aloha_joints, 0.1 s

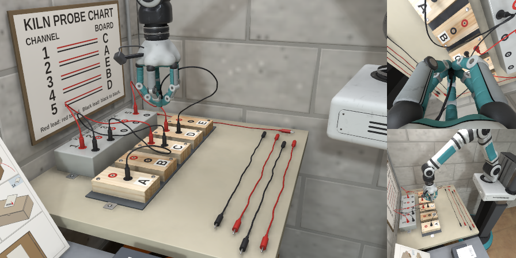R joints -18 30 100 0 52 93, 574 163 190, -2 -1 -100, 25 -97 1, 5, tips 0 -12 145, 13 -4 142, 6 9 144, -5 7 143, -9 -4 144. Torso joints 767. Base. Camera 34 858 468, 50 -78 -38, -84 -54 0
[-0.308, 0.520, 1.745, -0.006, 0.903, 1.629, 0.03, 0.000, -0.012, 0.145, 0.013, -0.004, 0.142, 0.006, 0.009, 0.144, -0.005, 0.007, 0.143, -0.009, -0.004, 0.144, 0.767, 0.000, 0.000, 0.000]

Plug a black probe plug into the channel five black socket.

[-0.237, 0.595, 1.622, -0.037, 0.958, 1.284, 0.00, 0.000, 0.001, 0.137, 0.001, 0.000, 0.135, -0.004, -0.006, 0.132, 0.004, -0.005, 0.133, 0.007, 0.002, 0.133, 0.767, 0.000, 0.000, 0.000]
